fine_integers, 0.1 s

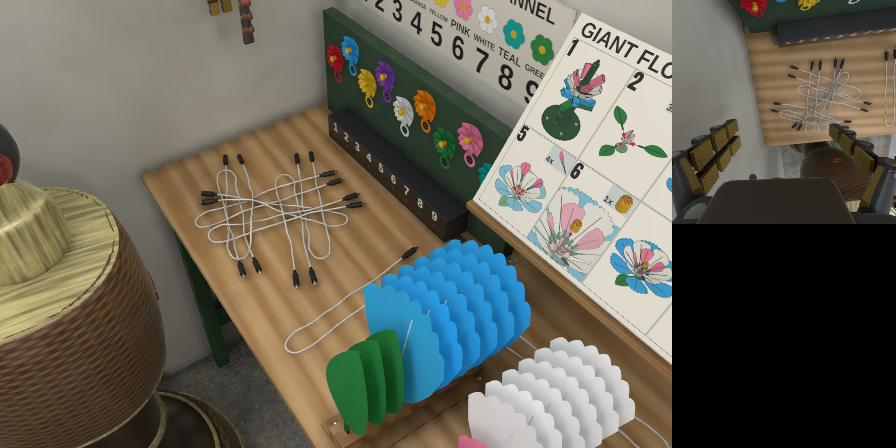R 524 259 347, 0 0 -100, 0 -100 0, 132. Camera 179 -831 919, 32 63 -71, 88 -48 -4
52402,25922,34659,31406,1,-15,13199

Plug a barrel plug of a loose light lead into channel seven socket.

52349,25903,34680,31406,1,-15,9196
